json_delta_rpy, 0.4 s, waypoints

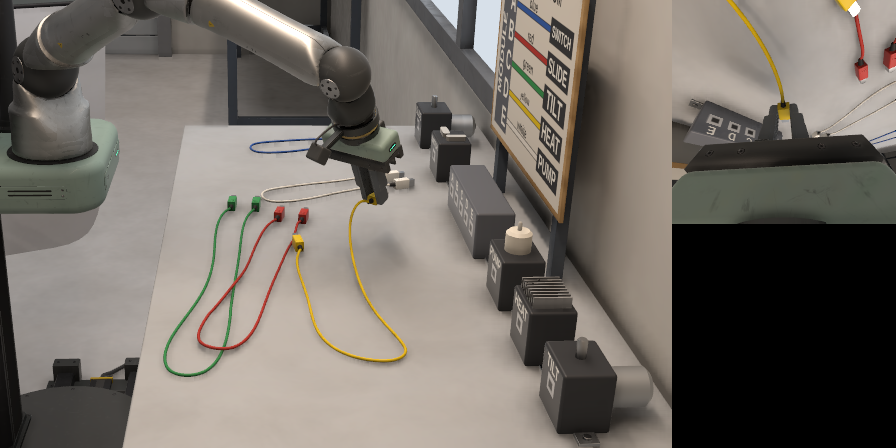R 597 -388 78, 26 30 -92, -76 65 0, 16. Base. Camera 410 -1857 643, 8 92 -39, 100 -8 3

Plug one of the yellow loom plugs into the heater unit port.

{"arm": {"position": {"x": -0.1, "y": 0.1, "z": -0.1}, "rotation": {"roll": 0.0, "pitch": 0.0, "yaw": 0.1}, "grip": 0.00}, "base": {"forward": 0.0, "left": -32.5, "turn_left": 0.0}}
